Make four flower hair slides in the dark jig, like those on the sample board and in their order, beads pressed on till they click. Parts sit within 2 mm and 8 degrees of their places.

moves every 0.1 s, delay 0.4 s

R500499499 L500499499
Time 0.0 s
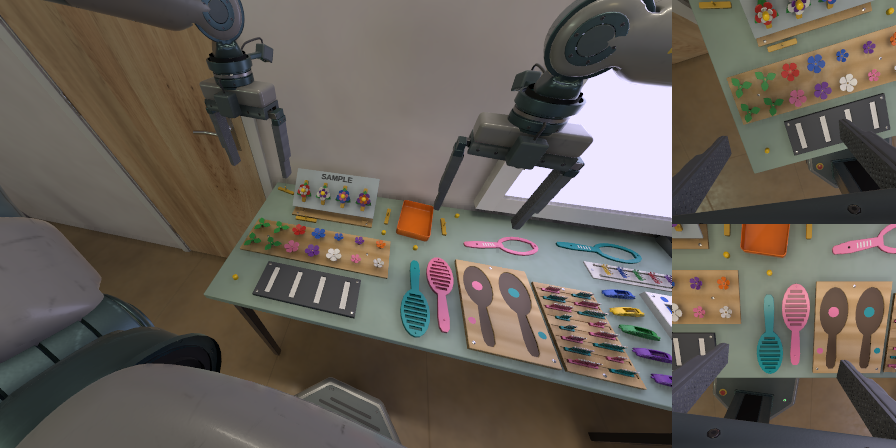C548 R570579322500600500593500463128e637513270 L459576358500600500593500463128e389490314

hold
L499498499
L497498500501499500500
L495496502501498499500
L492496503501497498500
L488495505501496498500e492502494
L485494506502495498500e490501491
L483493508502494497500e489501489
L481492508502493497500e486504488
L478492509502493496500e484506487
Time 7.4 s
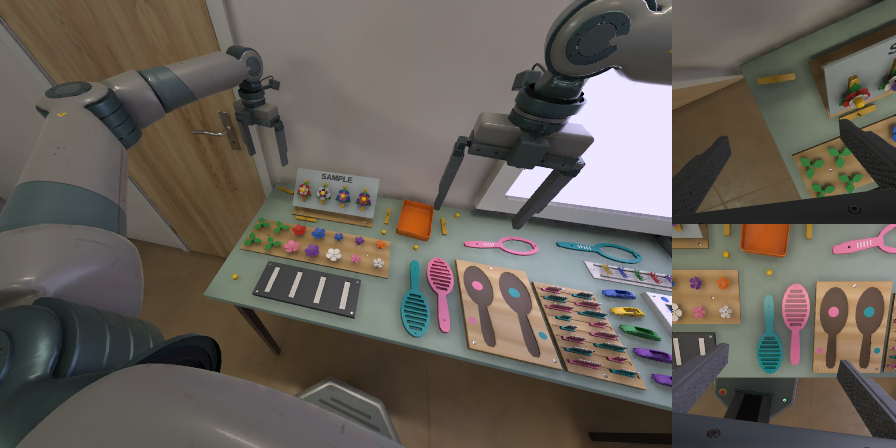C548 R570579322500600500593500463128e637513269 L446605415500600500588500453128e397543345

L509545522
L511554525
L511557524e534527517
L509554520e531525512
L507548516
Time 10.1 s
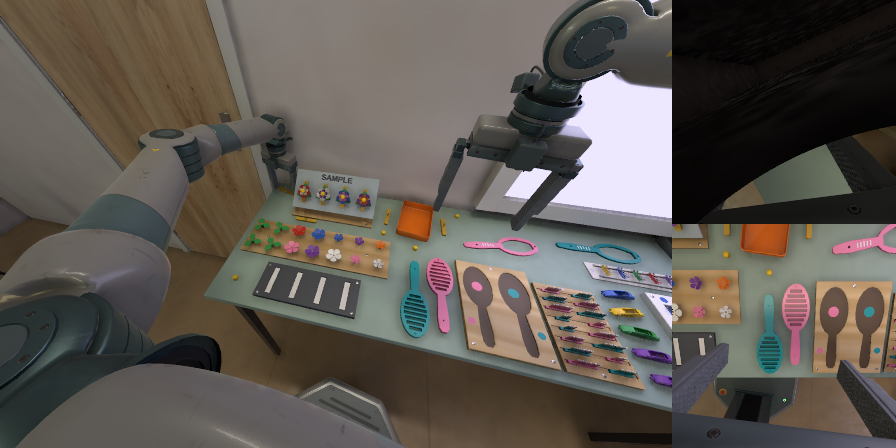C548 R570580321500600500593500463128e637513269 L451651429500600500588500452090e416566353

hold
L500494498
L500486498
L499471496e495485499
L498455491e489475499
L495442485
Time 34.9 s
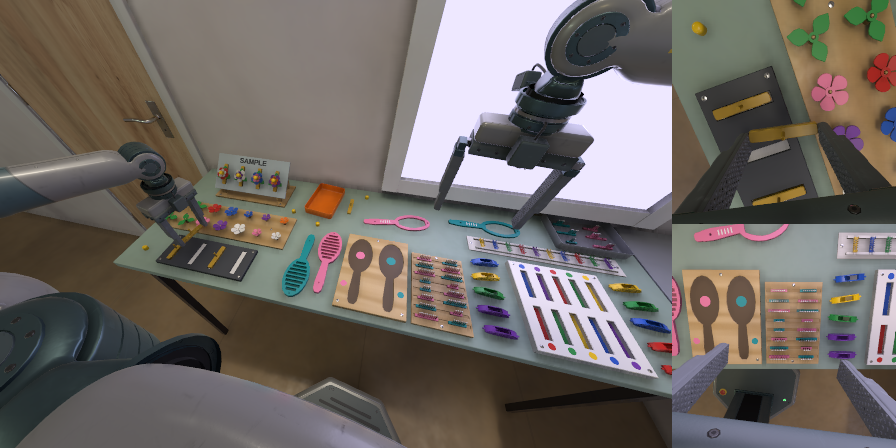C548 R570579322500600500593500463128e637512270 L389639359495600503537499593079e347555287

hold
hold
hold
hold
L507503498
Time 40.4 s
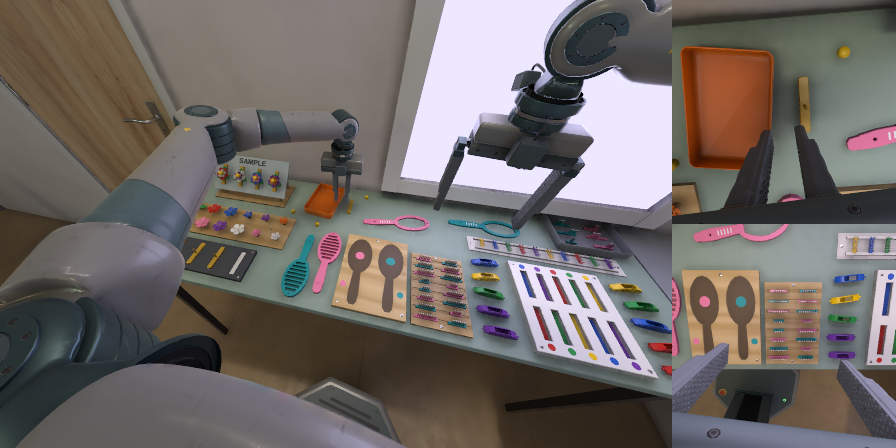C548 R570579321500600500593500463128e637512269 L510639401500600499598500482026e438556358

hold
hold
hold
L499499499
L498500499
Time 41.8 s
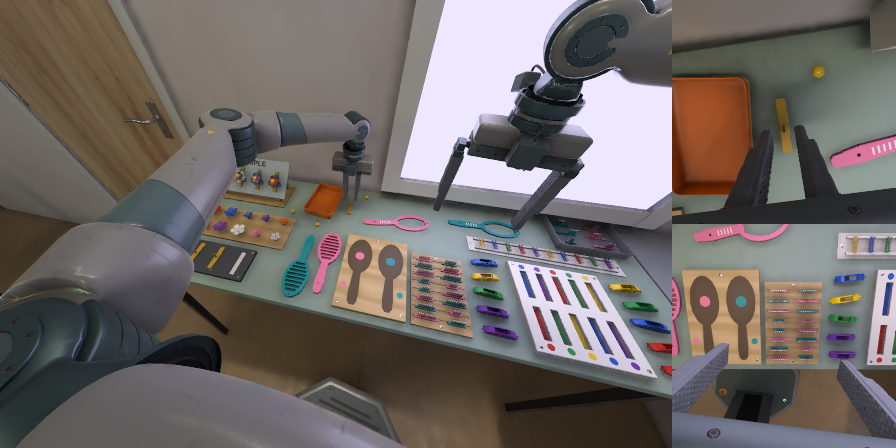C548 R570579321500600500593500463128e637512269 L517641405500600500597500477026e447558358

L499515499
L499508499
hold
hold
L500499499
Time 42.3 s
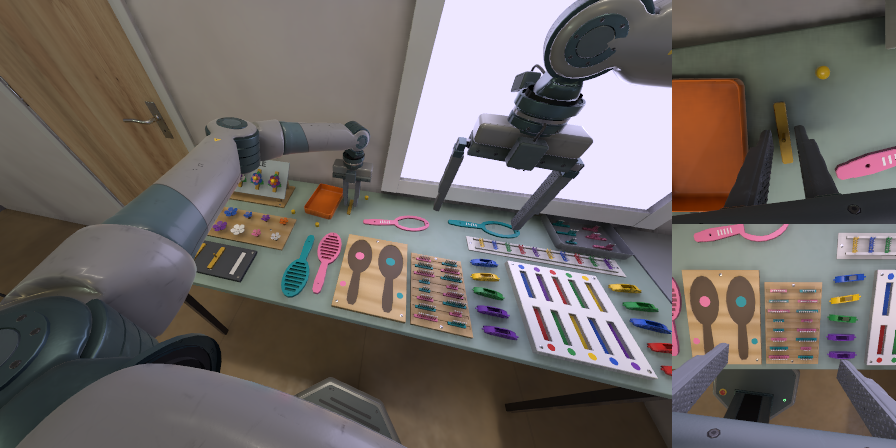C548 R570579321500600500593500463128e637512269 L517649405500600500597500477026e448564358

L500499499500501500484
hold
hold
hold
L500494499
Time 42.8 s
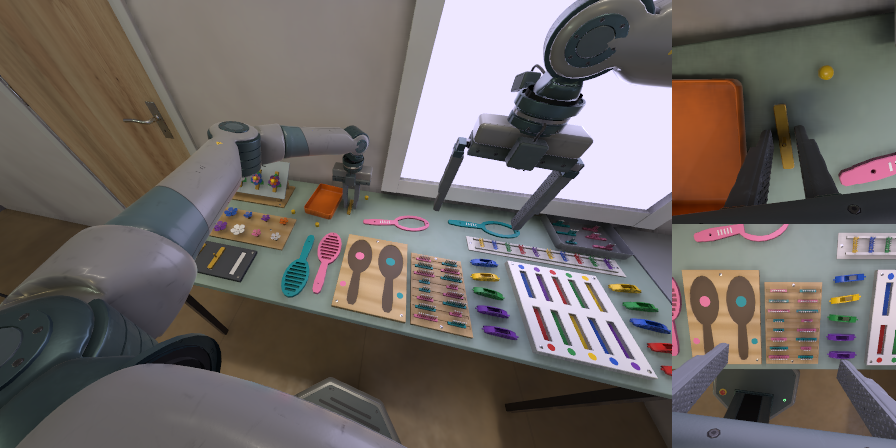C548 R570579321500600500593500463128e637512269 L517651405500600500597500477026e448564358

L500487499
L495476496
L486465490e481481501
L473462481e464475499
L460465472
L451474466
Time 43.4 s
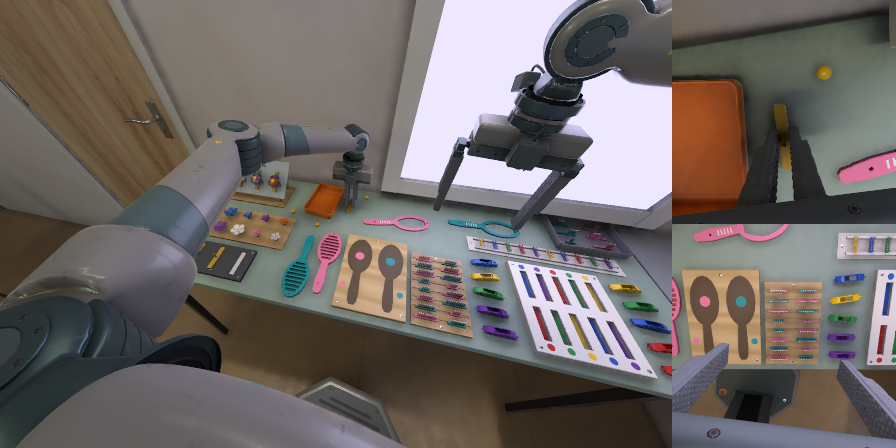C548 R570579321500600500593500463128e637512269 L517648405500600500597500476013e447563358

L445483462
L443488461
L442492460
Re499502501 L442495460e440495478
L442497460
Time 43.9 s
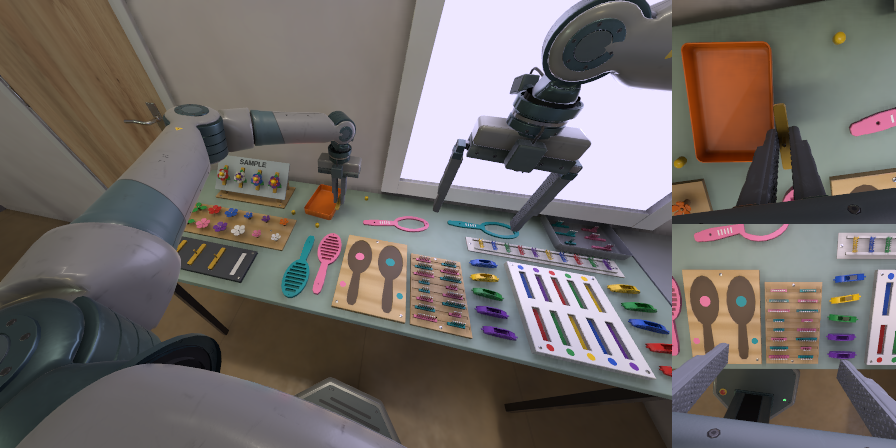C548 R570580321500600500593500463128e637513269 L504637396500600501597500476013e432556357

L442498459
L443498459
L443500459
L443501460
L443503460
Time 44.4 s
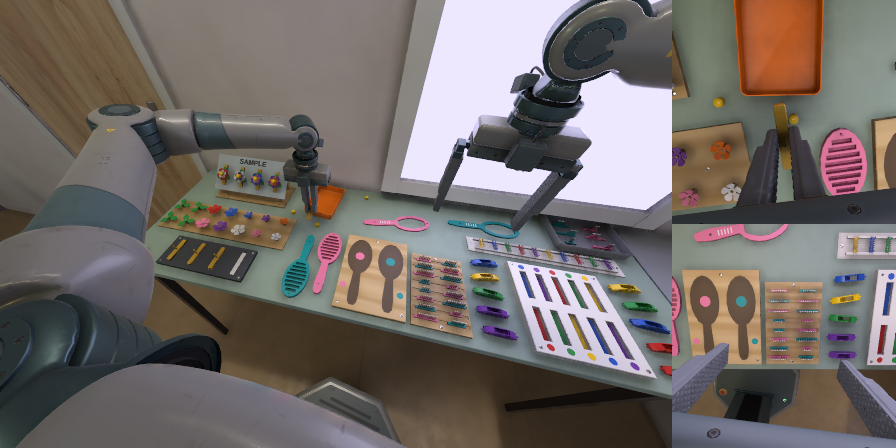C548 R570580322500600500593500463128e637513269 L480634380500600501597500476013e405552349

L443504460
L443506460
L444508461
L447510463
L452511466
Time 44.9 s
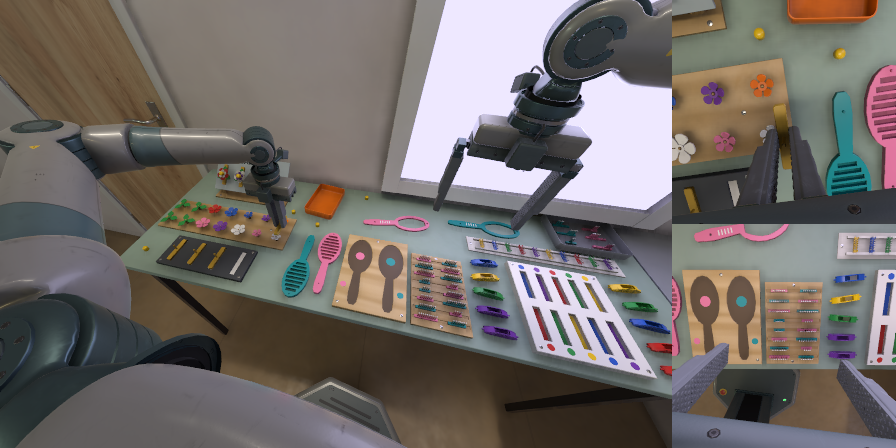C548 R570580322500600500593500463128e637513269 L454635363500600500597500476013e376554331

L461510472500499500500
L472507479
L482504486
hold
hold
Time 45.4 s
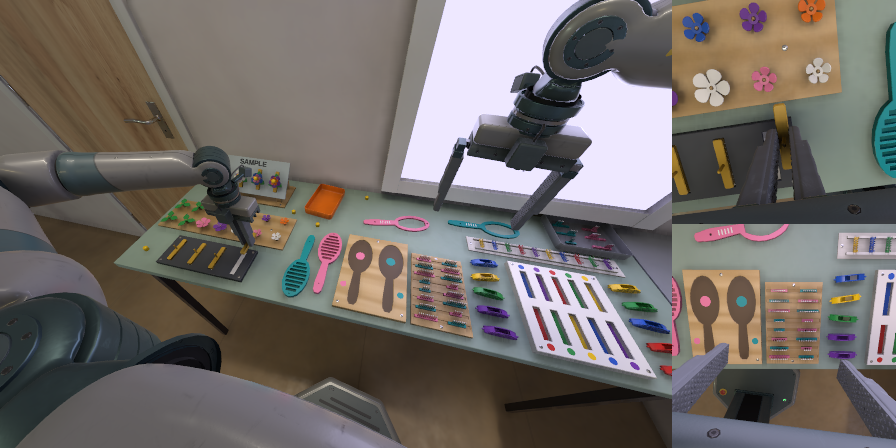C548 R570580322500600500593500463128e637513270 L435638350500600500597500476013e361556314

hold
L500499499
hold
hold
hold
hold
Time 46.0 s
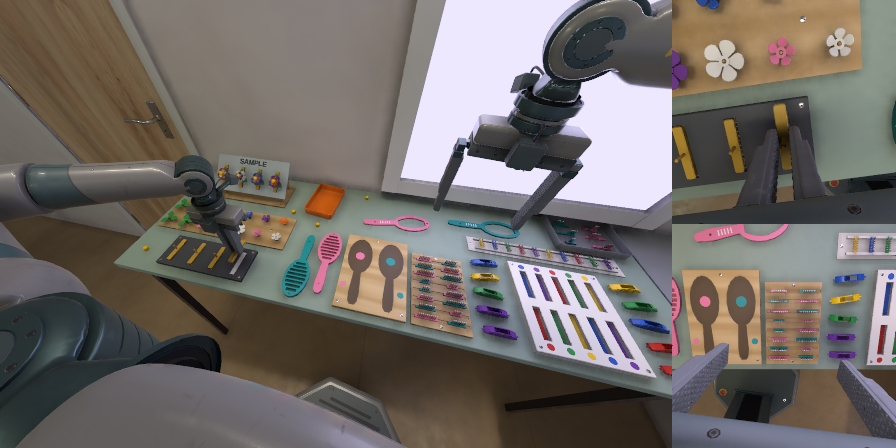C548 R570580322500600500593500463128e637513270 L428640346500600500597500477013e355556304

hold
L501499499
L502499499
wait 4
L499503493
L498508487
L497515485
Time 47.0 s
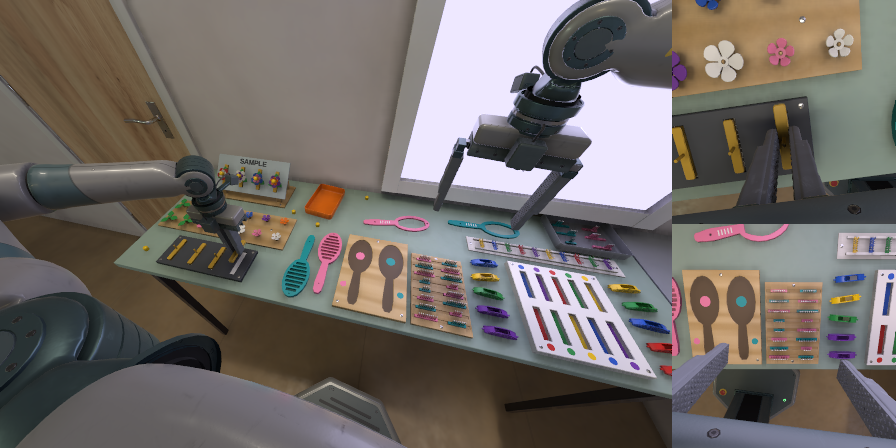C548 R570580322500600500593500463128e637513270 L429640346500600500597500477013e356556305

L497518488
L499517493
L500513496
L500509498
L500506499
hold
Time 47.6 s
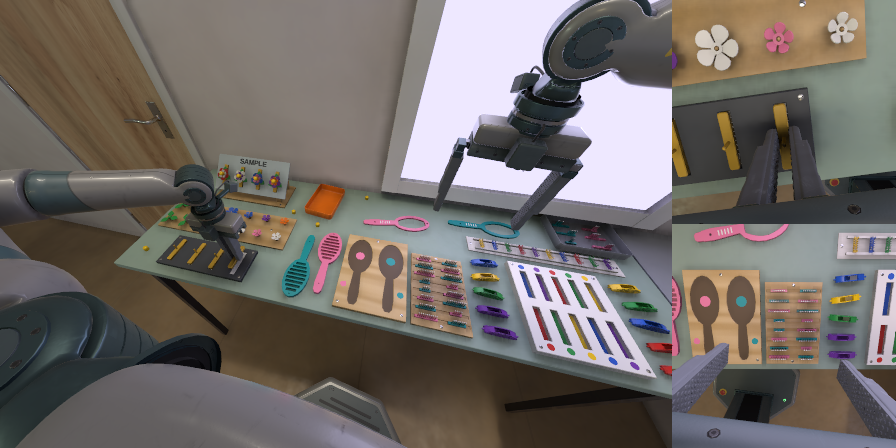C548 R570580322500600500593500463128e637513270 L428645342500600500597500477013e355557303

hold
L501500499
hold
hold
hold
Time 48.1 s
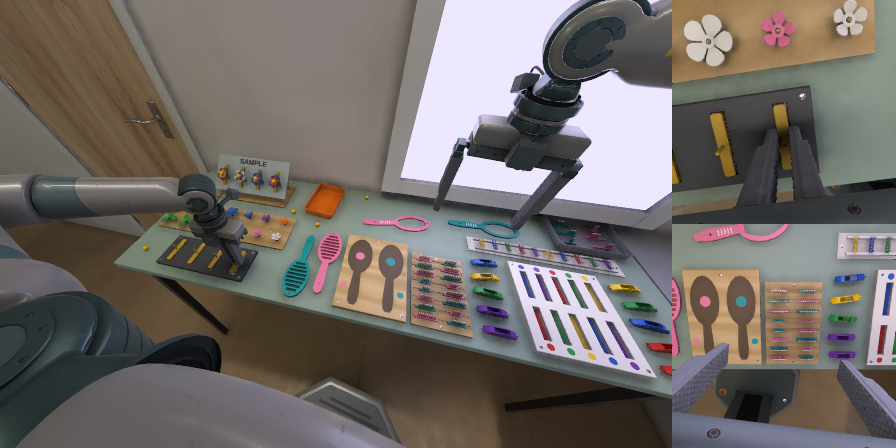C548 R570580322500600500593500463128e637513270 L428649341500600500597500477013e355557303

L500499499501501500510
L500499499501501500509
hold
L501499499500500500500
L501495499
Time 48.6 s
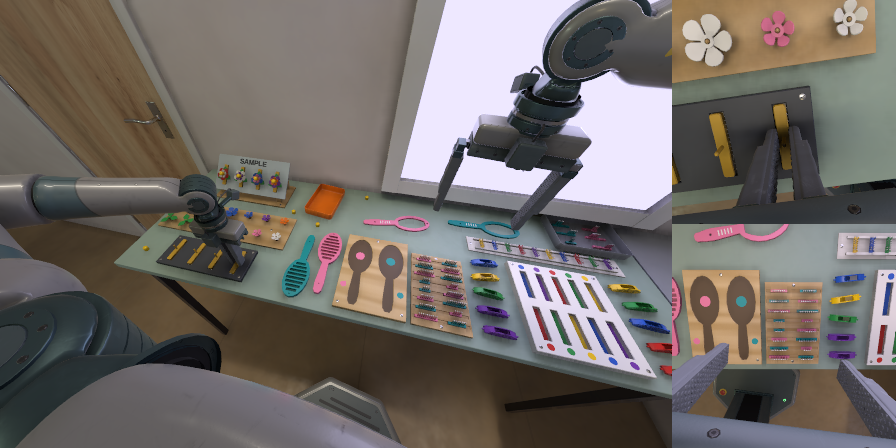C548 R570580322500600500593500463128e637513270 L428649341500600500597500477024e355557304

L501488499
L494480503500497500500
L484473510500492500500
L470474519500485500500
L459480528500478500500
L451488533500472500500
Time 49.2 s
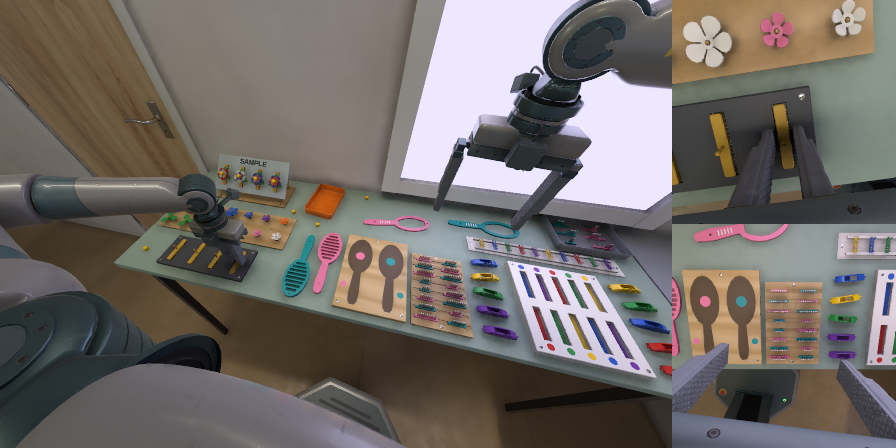C548 R570580322500600500593500463128e637513270 L428647342500600501597500476022e355557303

L447494536500468501500
L446497537500465501534e496502491
L446498536500464501500
L446499536500463500500
L446498537501464500500
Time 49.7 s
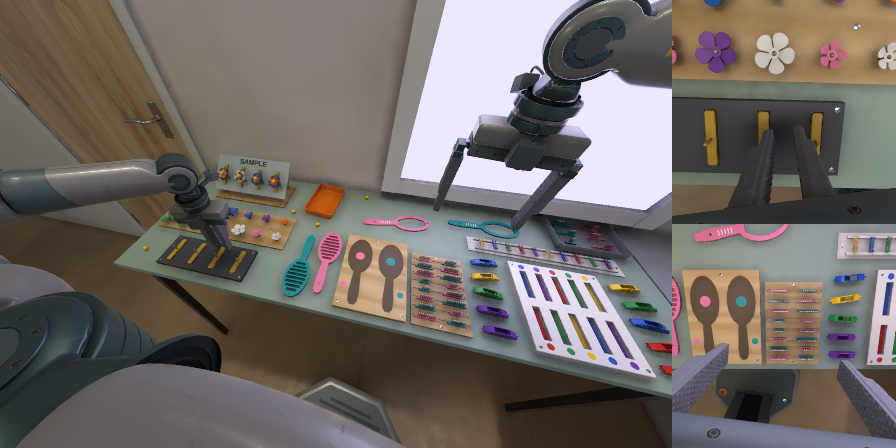C548 R570580322500600500593500463128e637513270 L413640352501600500600499503022e351555295

L446499537501465501500
L446499536501467501500
L450498534500470501500
L455498531500476501500
L464498525501482501500
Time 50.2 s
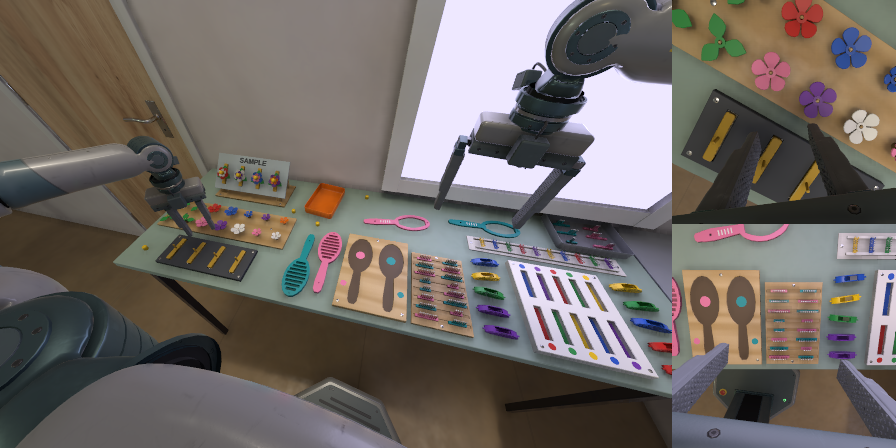C548 R570579322500600500593500463128e637512269 L391638367501600500585499552056e350555294

L473499518501489501500
L483499511
hold
L497498502
hold
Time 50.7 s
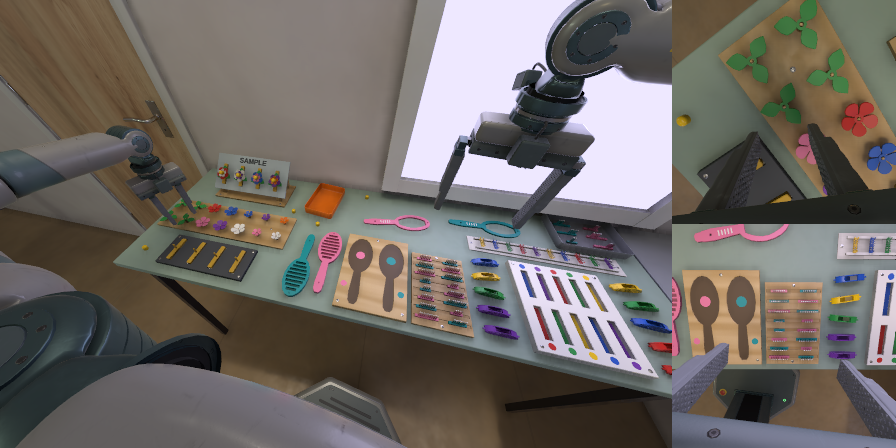C548 R570579322500600500593500463128e638512269 L372638381501600499560500580056e353555299

hold
hold
L501505499500499500500
L500512499500498500500
L500518499
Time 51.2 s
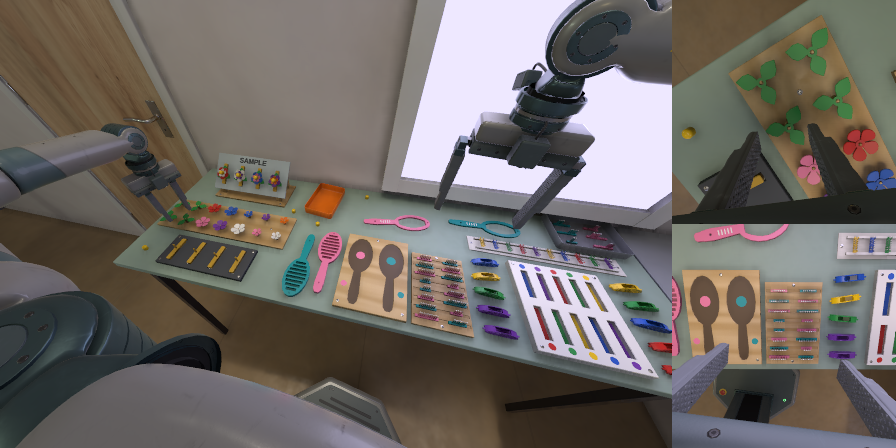C548 R570579322500600500593500463128e638512269 L369638383500600500558500581056e353555300

L500520500500498500500
L500517499
L500512499
L500506499
hold
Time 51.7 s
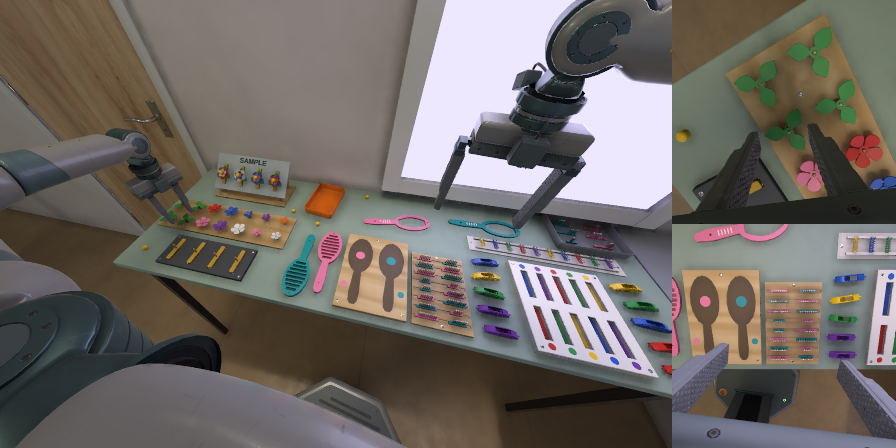C548 R570579322500600500593500463128e637512269 L369643383500600500557500582056e354556301

hold
hold
L501499499500500500491
hold
hold
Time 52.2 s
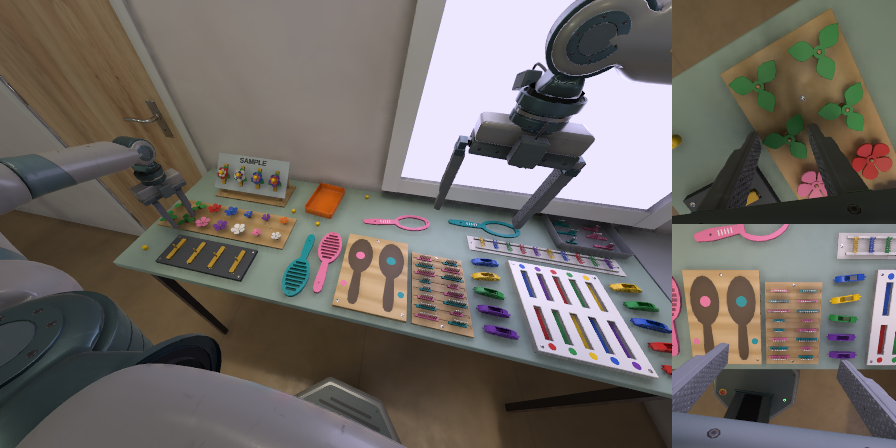C548 R570579322500600500593500463128e638512269 L368647383500600500556500583056e354557302

hold
L501494499
L501487498
L509482493501502500500
L523481484501506500500
L538485474500511500500
L550489466500515500500
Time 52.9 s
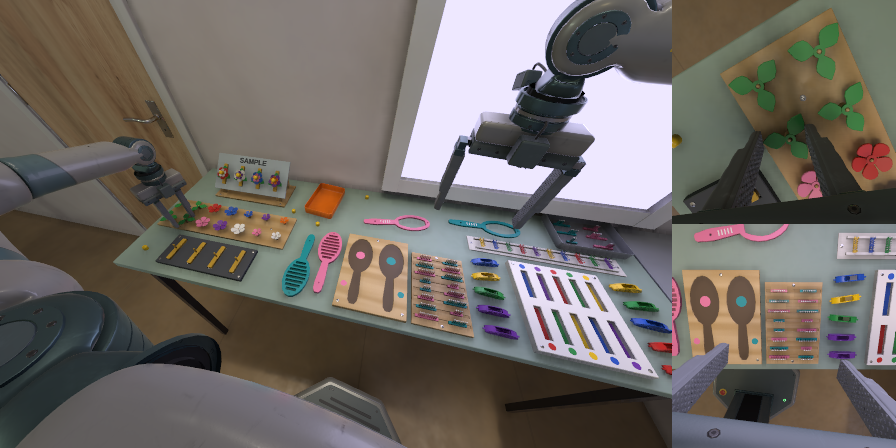C548 R570579322500600500593500463128e638512269 L369647383500600499556500583050e354557302

L556493463500519500500
L558495461500522500500
L558496460499524500500
L559497460499525499500
L559497460499525499500
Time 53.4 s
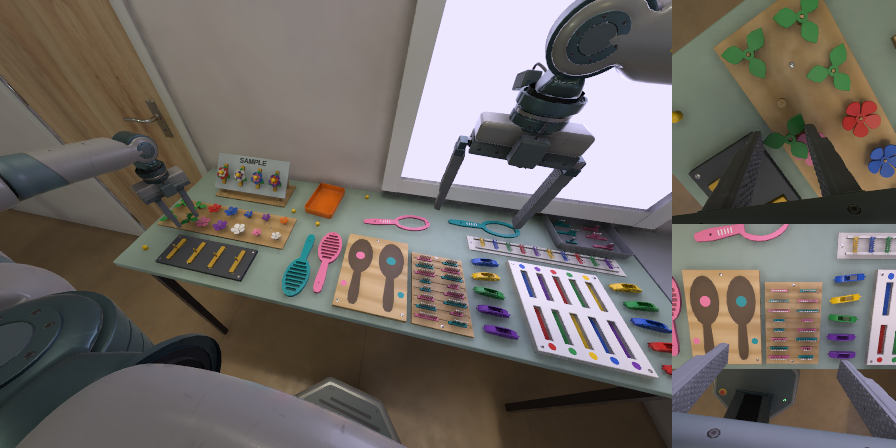C548 R570579322500600500593500463128e638512269 L379641377500600500564500577050e352555297

L559497460499524499500
L556497462500521500500
L552497466500517500500
L542497472500513499500
L532498478499508499500
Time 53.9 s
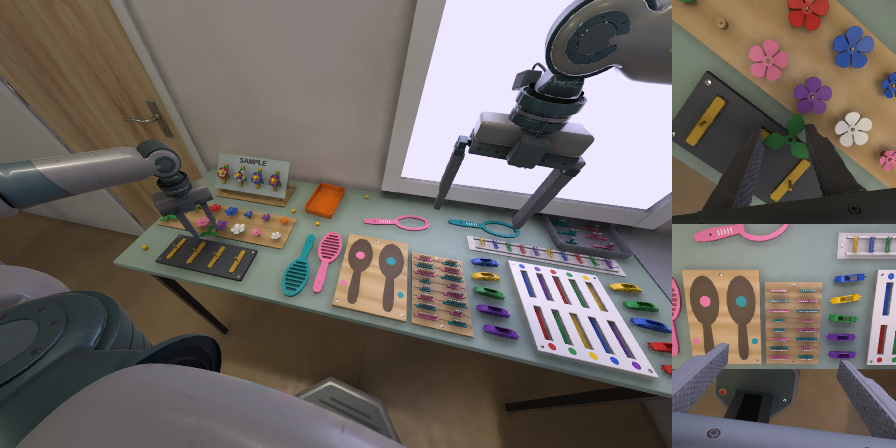C548 R570579322500600500593500463128e637512269 L405640359500600500587500549050e351555296

L520498485
hold
hold
hold
L501499499
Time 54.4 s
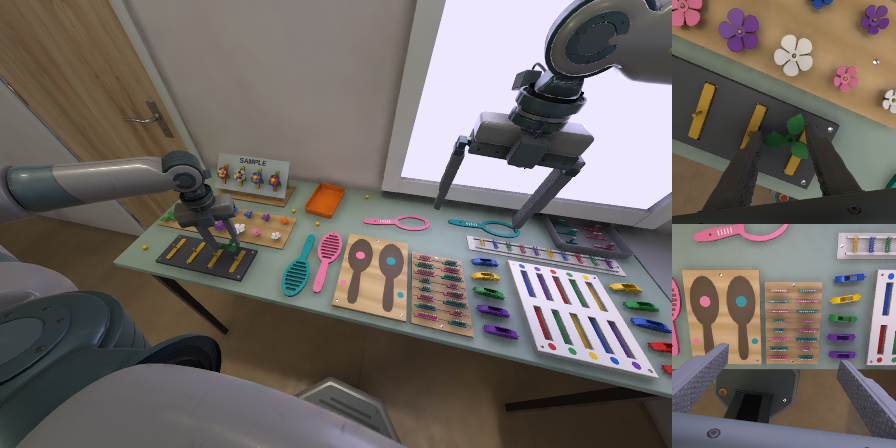C548 R570579322500600500593500463128e637512269 L422639348500600501595500530050e353556300

L501499499500501500500
hold
hold
hold
L502501493
L504503487
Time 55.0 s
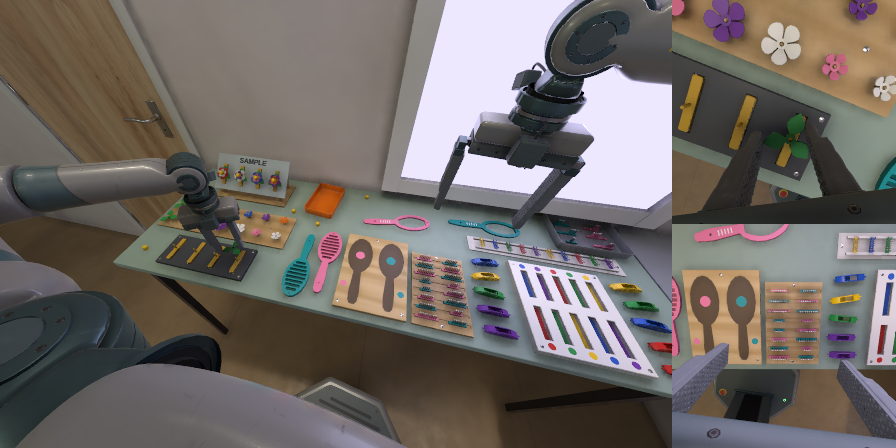C548 R570579322500600500593500463128e637512269 L424639346500600500596500528049e354556301

L504507484
L504509486
L502509491
L502508495
L501506498
L501505499
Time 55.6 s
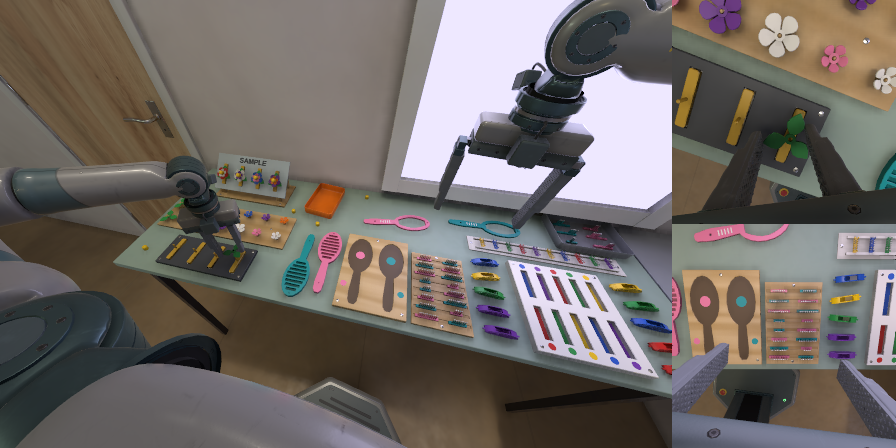C548 R570579322500600500593500463128e637512269 L425640343500600500596500528049e353557301

hold
hold
hold
hold
L500503499
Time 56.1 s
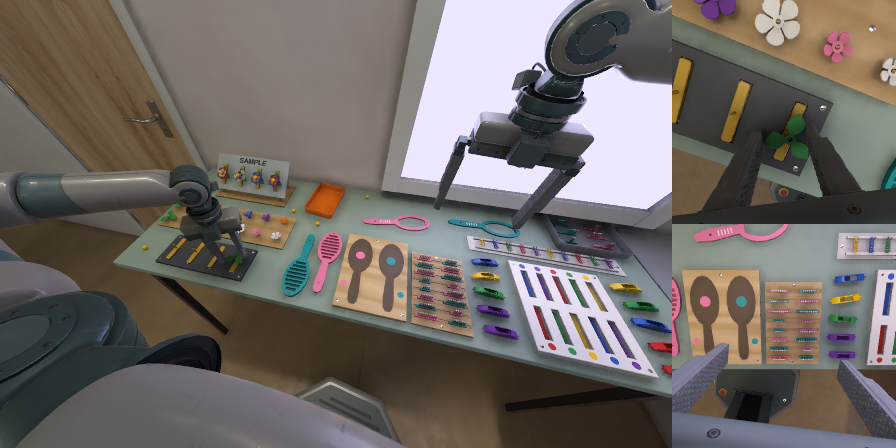C548 R570579322500600500593500463128e637512269 L426644341500600500596500528050e354557301

L500506499
L500509499
L501509499
hold
L500502499501501500506
L500500499
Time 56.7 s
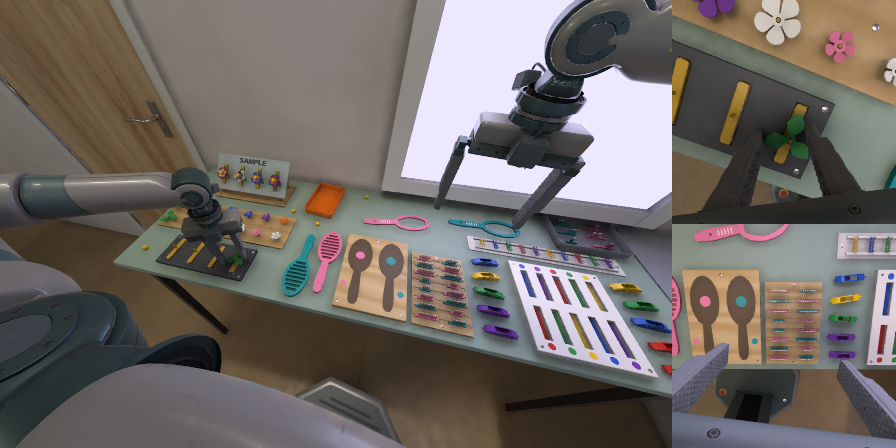C548 R570579322500600500593500463128e637512269 L426646342500600500596500528050e354557301

L500498499
L501492499500500500500
L498484500
L487477507500498500500
L474474515500495500500
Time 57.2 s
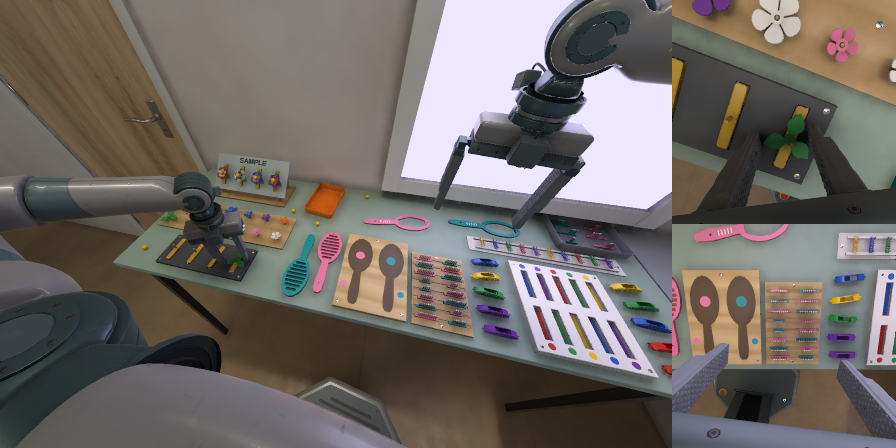C548 R570579322500600500593500463128e637512269 L426648342500600500596500527056e354558301

L460478524500493500500
L450485529500491500500
L444492533500489500500
Re500501501 L442497534500488500500e495500487
L442498535500487501500
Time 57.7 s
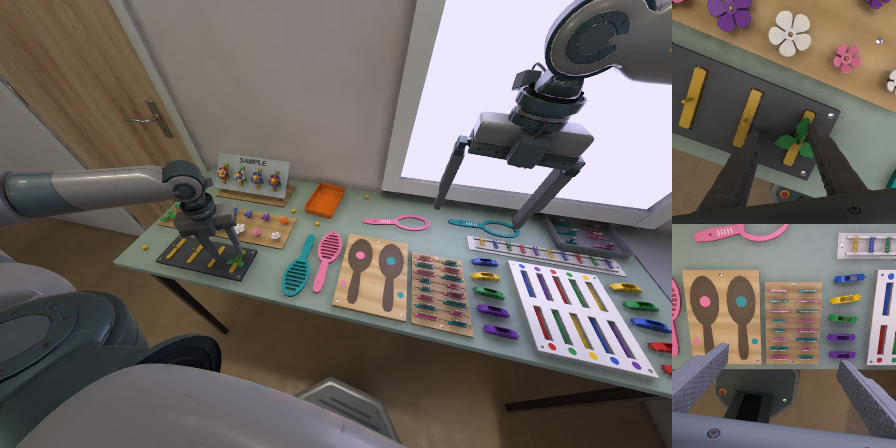C548 R570579322500600500593500463128e637512269 L419640346500600500595500531056e351555297

L442498535501486501500
L440499536501486501500
L441499534501486501500
L441499534501487501500
L442499534500487501500
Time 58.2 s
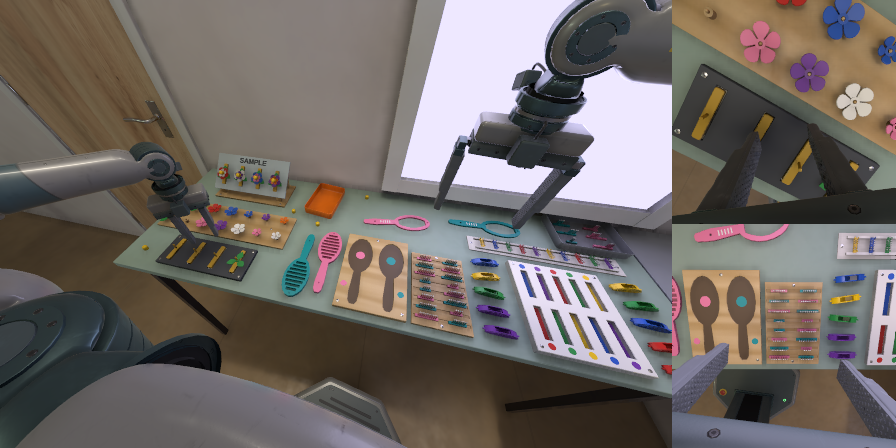C548 R570579322500600500593500463128e637512269 L398638359501600499589500545056e349554291

L442499534500488501500
L444498534501488501500
L448498531501490501500
L454498527501492501500
L465499521501495501500
